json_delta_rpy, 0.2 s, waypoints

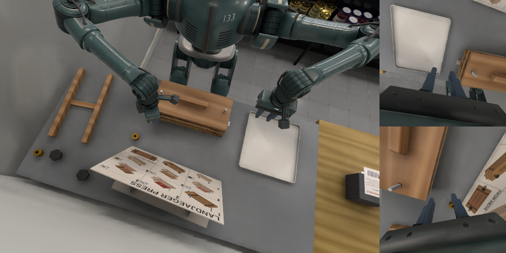R 447 -140 136, 0 1 -100, 90 44 0, 40. L 387 258 201, 0 0 -100, -12 -99 0, 30. Base. Camera 729 18 835, -36 -2 -93, -20 98 6

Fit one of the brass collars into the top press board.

{"right": {"position": {"x": 52.2, "y": -65.1, "z": -17.9}, "rotation": {"roll": -0.3, "pitch": -0.2, "yaw": 15.9}}, "left": {"position": {"x": 0.2, "y": -0.4, "z": -0.3}, "rotation": {"roll": 0.2, "pitch": -0.1, "yaw": -0.3}}, "base": {"forward": 0.5, "left": 0.3, "turn_left": 0.0}}
